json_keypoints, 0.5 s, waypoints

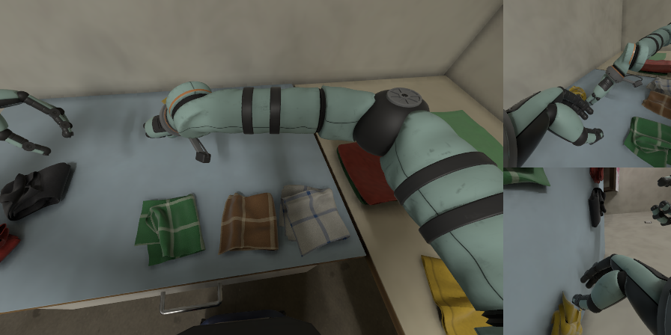R 602 154 197, 63 0 -77, 0 100 0, 22, tips 13 22 104, 18 57 105, 3 57 105. L 481 287 310, -25 -52 -82, -89 46 -2, 28, tips 13 -19 105, 18 -60 106, 3 -60 105. Base. Head -5 38. Camera 228 -5 565, 57 -7 -82, -8 -100 3
{"right": {"points": [526.4, 153.9, 289.5, 602.4, 132.5, 196.7, 602.4, 174.7, 196.5], "thumb": [13.0, 22.3, 104.3], "index": [17.8, 57.2, 105.3], "middle": [3.5, 57.0, 104.9]}, "left": {"points": [511.2, 349.5, 408.7, 459.9, 298.4, 310.0, 502.5, 276.4, 310.9], "thumb": [13.2, -19.1, 104.8], "index": [17.7, -59.5, 105.6], "middle": [3.2, -59.9, 105.1]}, "base": [0.0, 0.0, 0.000], "head": [-0.087, 0.664]}

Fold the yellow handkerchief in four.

{"right": {"points": [554.0, 163.8, 259.0, 635.2, 142.1, 170.8, 635.5, 184.0, 170.7], "thumb": [13.1, 22.2, 104.3], "index": [17.8, 56.8, 104.9], "middle": [3.4, 57.3, 104.9]}, "left": {"points": [515.0, 361.7, 409.0, 464.2, 299.7, 316.6, 507.8, 281.9, 316.6], "thumb": [13.1, -19.0, 104.8], "index": [17.8, -59.8, 105.6], "middle": [3.6, -58.9, 105.1]}, "base": [-0.1, -0.1, 0.000]}
